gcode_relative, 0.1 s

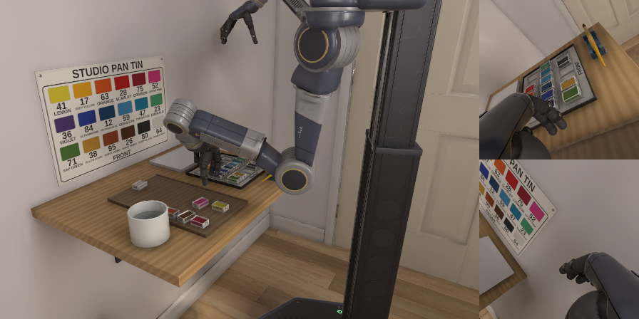R 366 -383 409, 0 0 -100, 100 0 0, 96, tips 15 -12 123, 21 106 124, 4 106 125, -13 107 122, -28 104 102. L 370 63 68, 0 -3 -100, 16 99 -3, 44, tips 15 -17 124, 24 -76 126, 6 -77 125, -10 -40 66, -21 -39 60. Base. Camera 117 965 495, 17 -91 -37, -98 -18 0

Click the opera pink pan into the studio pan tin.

T2 G91 G1 X1.5 Y6.8 Z0.0 A0.2 B0.0 C-1.8 S44.6
